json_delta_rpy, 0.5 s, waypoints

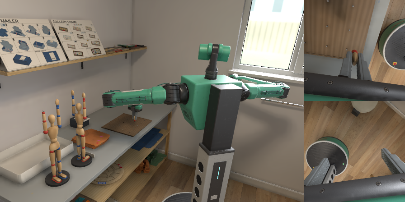R 419 -457 279, 0 0 -100, 0 -100 0, 110. L 538 356 132, 0 1 -100, -68 -73 -1, 11. Base. Camera -1159 783 927, 89 -30 -34, -30 -95 6

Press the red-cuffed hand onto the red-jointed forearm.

{"right": {"position": {"x": 0.1, "y": 0.0, "z": 0.1}}, "left": {"position": {"x": -158.1, "y": 95.3, "z": 93.7}, "rotation": {"roll": 0.6, "pitch": 1.3, "yaw": -1.0}, "grip": 0.00}}
